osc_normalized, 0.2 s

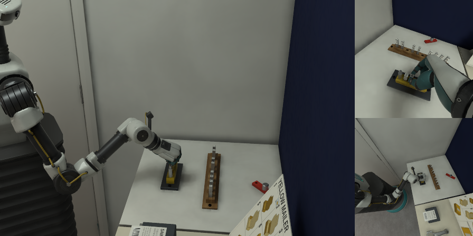R 529 -282 80, 22 33 -92, 83 -56 0, 1, tips 16 37 124, 16 59 125, 7 45 62, -10 43 56, -22 42 51. Base. Camera -86 -1623 1081, 38 79 -48, 90 -44 -1

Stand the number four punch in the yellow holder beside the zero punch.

[0.000, 0.000, 0.000, 0.000, 0.000, 0.000, 0.99, 0.000, 0.000, 0.000, 0.000, 0.000, 0.000, 0.000, 0.000, 0.000, 0.000, 0.000, 0.000, 0.000, 0.000, 0.000, 0.000, 0.000, 0.000]
